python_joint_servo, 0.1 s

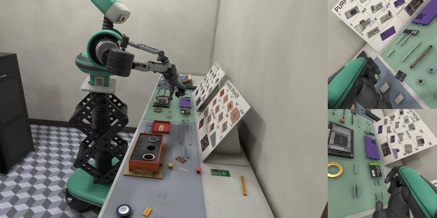R joints 98 83 -107 130 74 -42 12, 406 -206 930, 0 1 -100, 76 65 0, 30, tips 16 16 107, 16 78 107, 6 43 74, -10 40 66, -21 39 59. L joints 86 79 -96 89 107 -40 -30, 517 413 894, 0 0 -100, -87 50 0, 30, tips 16 -16 107, 16 -78 108, 7 -44 74, -10 -40 66, -22 -39 59. Torso joints 277. Base. Camera 107 -1371 1347, 19 91 -37, 98 -18 5
right.servo_j([1.709, 1.443, -1.864, 2.277, 1.288, -0.741, 0.211])
right.gripper.move(0.030)
right.move_thumb(0.016, 0.016, 0.107)
right.move_index(0.016, 0.078, 0.107)
right.move_middle(0.006, 0.043, 0.074)
right.move_ring(-0.010, 0.040, 0.066)
right.move_little(-0.021, 0.039, 0.059)
left.servo_j([1.493, 1.384, -1.684, 1.551, 1.863, -0.702, -0.532])
left.gripper.move(0.030)
left.move_thumb(0.016, -0.016, 0.107)
left.move_index(0.016, -0.078, 0.108)
left.move_middle(0.007, -0.044, 0.074)
left.move_ring(-0.010, -0.040, 0.066)
left.move_little(-0.022, -0.039, 0.059)
torso.move(0.277)
base.move(0.000, 0.000, 0.000)

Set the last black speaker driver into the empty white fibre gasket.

right.servo_j([1.708, 1.441, -1.865, 2.274, 1.291, -0.740, 0.209])
right.gripper.move(0.029)
right.move_ring(-0.010, 0.041, 0.065)
left.servo_j([1.463, 1.335, -1.667, 1.430, 1.947, -0.713, -0.643])
left.move_little(-0.021, -0.039, 0.059)
